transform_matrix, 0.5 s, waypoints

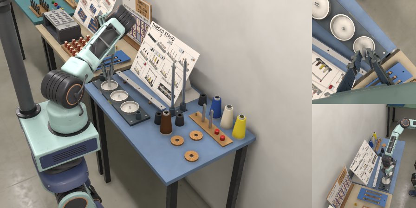R 375 492 107, 0 0 -100, -88 47 0, 21. Base. Camera -187 -1024 1151, 38 69 -62, 87 -49 0
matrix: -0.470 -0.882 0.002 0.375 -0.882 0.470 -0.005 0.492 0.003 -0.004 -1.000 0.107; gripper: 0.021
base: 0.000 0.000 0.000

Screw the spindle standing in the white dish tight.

matrix: -0.896 -0.444 -0.003 0.375 -0.444 0.896 -0.004 0.491 0.004 -0.002 -1.000 0.107; gripper: 0.000
